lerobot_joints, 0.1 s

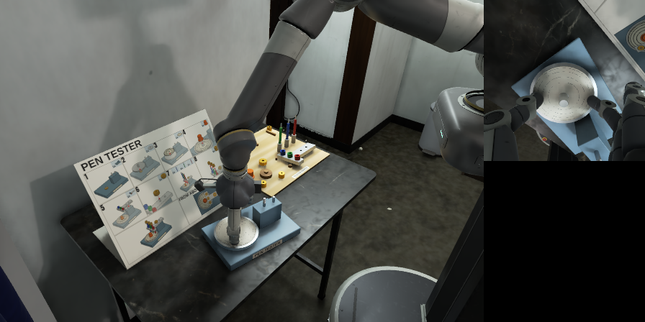R joints -4 64 23 90 -50 40 114, 605 213 64, 1 -1 -100, 26 -97 1, 74, tips 0 -48 176, 30 106 172, 0 50 178, -30 106 172. Torso joints 871. Base. Camera 368 853 745, 27 -78 -57, -95 -32 -1
{"j1.pos": -4.4, "j2.pos": 63.8, "j3.pos": 23.5, "j4.pos": 89.9, "j5.pos": -50.0, "j6.pos": 40.3, "j7.pos": 114.2, "grip.pos": 48, "thumb_x.pos": 0.0, "thumb_y.pos": -47.6, "thumb_z.pos": 175.6, "index_x.pos": 30.3, "index_y.pos": 105.9, "index_z.pos": 171.7, "middle_x.pos": 0.0, "middle_y.pos": 49.6, "middle_z.pos": 178.0, "ring_x.pos": -30.3, "ring_y.pos": 105.9, "ring_z.pos": 171.7, "t1.pos": 871.5, "forward.pos": 0.0, "left.pos": 0.0, "turn_left.pos": 0.0}

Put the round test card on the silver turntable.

{"j1.pos": -4.4, "j2.pos": 63.6, "j3.pos": 23.5, "j4.pos": 90.0, "j5.pos": -50.0, "j6.pos": 40.3, "j7.pos": 114.2, "grip.pos": 39, "thumb_x.pos": 0.0, "thumb_y.pos": -48.6, "thumb_z.pos": 175.6, "index_x.pos": 30.3, "index_y.pos": 110.9, "index_z.pos": 167.7, "middle_x.pos": 0.0, "middle_y.pos": 48.6, "middle_z.pos": 178.0, "ring_x.pos": -30.3, "ring_y.pos": 110.9, "ring_z.pos": 167.7, "t1.pos": 871.5, "forward.pos": 0.0, "left.pos": 0.0, "turn_left.pos": 0.0}
